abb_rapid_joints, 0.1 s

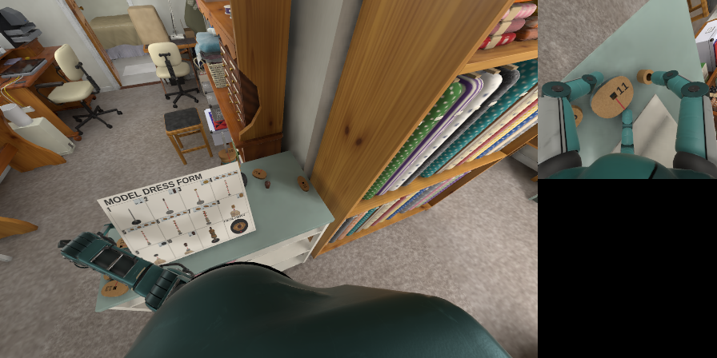R joints -45 36 70 10 -70 104, 541 389 809, 58 -10 -81, 24 -93 29, 78, tips 0 -47 152, 41 24 152, -41 23 152. Torso joints 604. Base. Head -24 52. Camera 98 -31 1492, 56 -25 -79, -41 -91 0
MoveAbsJ [-45.1,35.6,69.6,9.9,-70.1,103.9], vmax, fine, tool0;
g_MoveTo 77.8;
Set_thumb [0.0,-47.2,152.2];
Set_index [41.2,23.8,152.4];
Set_middle [-40.6,23.4,152.1];
Set_torso [604.0];
Set_base [0.0,0.0,0.0];
Set_head [-24.1,52.1];

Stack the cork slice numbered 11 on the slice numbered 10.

MoveAbsJ [-45.1,35.5,69.3,9.8,-70.0,103.9], vmax, fine, tool0;
g_MoveTo 71.7;
Set_thumb [0.0,-46.2,152.2];
Set_index [40.2,22.8,152.4];
Set_middle [-39.6,22.5,152.1];
